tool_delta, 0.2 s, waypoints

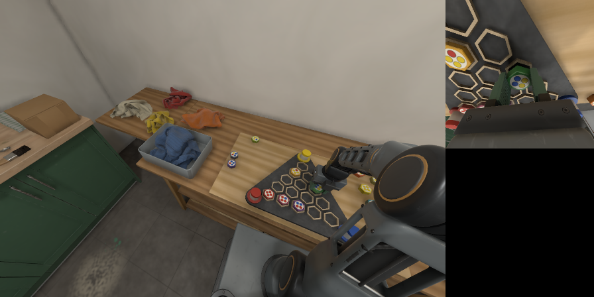R 399 575 280, 0 100 -1, 92 -1 -40, 38. Base. Camera 635, 0 76 65, 100 0 0

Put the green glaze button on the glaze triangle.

R500500507500500500492 B500500500
